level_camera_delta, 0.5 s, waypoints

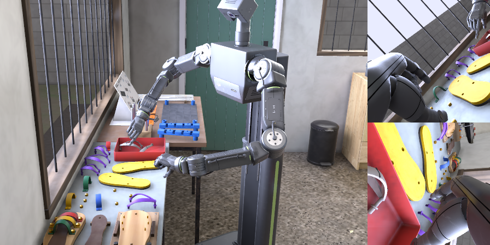R -249 794 1964, -56 83 -3, 7 1 -100, 56, tips 13 -8 104, 12 86 105, 5 36 63, -8 34 55, -18 33 50. L -84 758 1568, -50 78 37, 63 62 -46, 32, tips 13 -9 104, 13 -70 106, 5 -37 62, -8 -34 55, -18 -33 50. Base. Camera 894, 0 34 94, 100 -1 0

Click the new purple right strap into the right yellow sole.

R358518433499519506501t500500501i501501500m500500500r500500501l500500500 L500500500500500500501t500500500i500500500m500500500r500500501l500500500 B500500500
